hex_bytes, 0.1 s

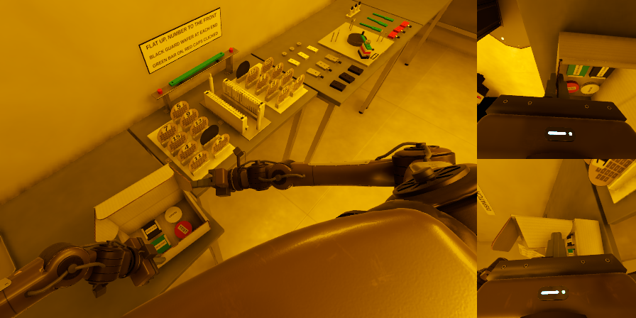R -135 646 333, -94 33 5, 33 91 25, 0. L -229 732 134, 27 94 22, -62 -1 79, 3. Base. Camera 797, 0 83 55, 100 0 0

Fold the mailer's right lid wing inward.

7D17C7872800800800FFF800800800800800800FFF800800800
